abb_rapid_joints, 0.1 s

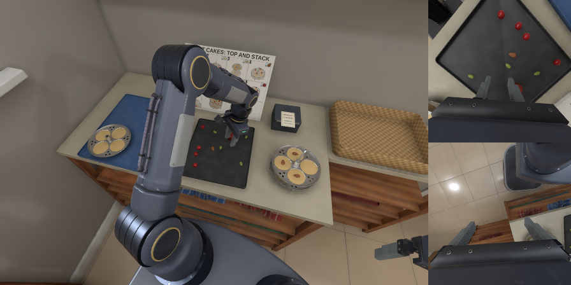R joints 8 -20 -3 126 -22 71 -4, 243 -315 266, 0 0 -100, 0 100 0, 110. L joints -8 49 -7 86 -24 58 -18, 506 196 81, -14 10 -99, 61 79 0, 37. Torso joints 515. Base. Head 27 54. Camera 37 33 739, 52 27 -81, 45 -89 0
T_ROB_R: MoveAbsJ [7.8,-19.7,-2.7,126.1,-21.7,71.3,-3.7], vmax, fine, tool0;
T_ROB_R: g_MoveTo 110.0;
T_ROB_L: MoveAbsJ [-8.1,48.7,-6.6,85.9,-24.2,58.0,-18.0], vmax, fine, tool0;
T_ROB_L: g_MoveTo 36.5;
Set_torso [514.9];
Set_base [0.0,0.0,0.0];
Set_head [27.0,54.0];

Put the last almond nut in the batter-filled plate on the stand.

T_ROB_R: MoveAbsJ [7.8,-19.7,-2.6,126.1,-21.8,71.2,-3.6], vmax, fine, tool0;
T_ROB_L: MoveAbsJ [-3.8,45.9,-6.7,91.2,-27.9,53.6,-26.4], vmax, fine, tool0;
